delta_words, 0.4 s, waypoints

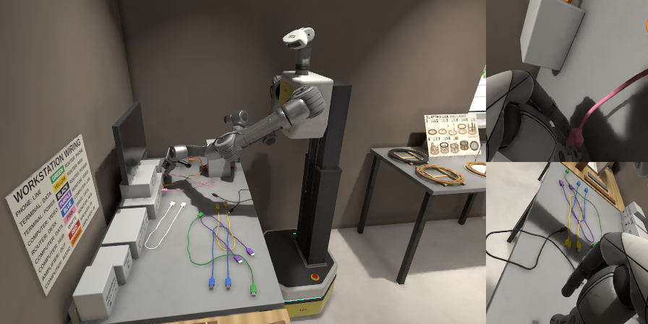R -27 633 1411, -9 100 1, -13 0 -99, 12, tips 15 31 134, 16 71 135, 7 46 80, -11 43 71. L -439 736 1402, -54 84 -7, 14 0 -99, 4, tips 16 -37 133, 17 -65 135, 7 -49 68, -11 -46 60. Base. Camera 776, 1 42 91, 100 -1 0

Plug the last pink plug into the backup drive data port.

R left 1 tipaway 0 open 1t500499500i500500500m500500499r500500500 L right 3 down 2 near 1 tipaway 0 close 4t504466484i507536481m500500500r500500500 B501500500
